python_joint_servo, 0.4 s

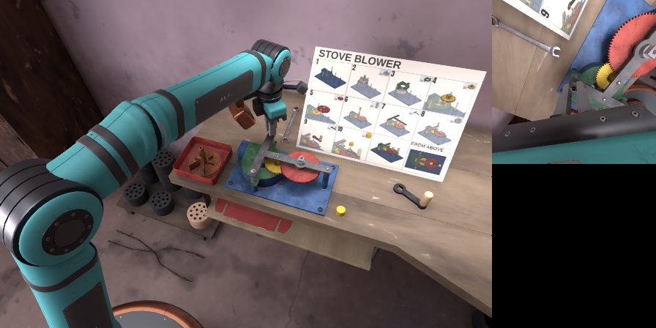R joints -2 11 91 0 77 -147, 772 22 912, 1 0 -100, -52 -86 0, 12. Camera 235 -382 1583, 45 44 -77, 63 -78 -7
arm.servo_j([-0.032, 0.200, 1.591, -0.003, 1.342, -2.565])
arm.gripper.move(0.012)

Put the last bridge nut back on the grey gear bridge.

arm.servo_j([-0.030, 0.197, 1.576, 0.000, 1.362, -2.567])
arm.gripper.move(0.000)
